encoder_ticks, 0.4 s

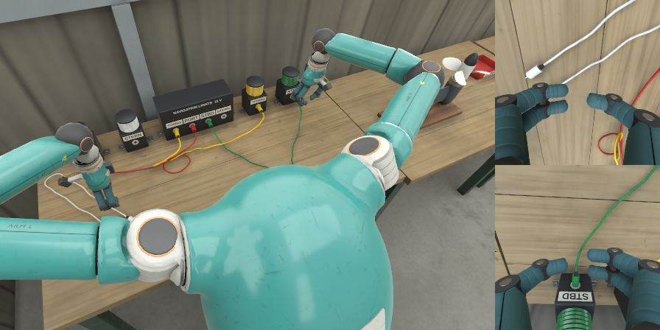R joints 87 90 -59 100 96 -86 -63, 502 -384 907, 4 1 -100, -10 100 1, 23, tips 0 -21 129, 12 19 131, -12 19 130. L joints 125 102 -105 130 -81 74 48, 382 329 895, 0 0 -100, 100 -3 0, 22, tips 0 20 130, 12 -19 130, -12 -19 131. Torso joints 406. Base. Camera -175 189 1614, 55 -28 -79, -42 -91 2
3035,3073,1377,3189,3146,1065,1331,23,0,-21,129,12,19,131,-12,19,130,3466,3212,852,3525,1123,2896,2592,22,0,20,130,12,-19,130,-12,-19,131,406,0,0,2048

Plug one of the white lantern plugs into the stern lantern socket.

3032,3144,1401,3273,3202,1034,1355,23,0,-20,129,12,20,131,-12,19,131,3507,3217,785,3613,1082,2864,2244,22,0,20,130,12,-19,130,-12,-19,130,406,0,0,2048
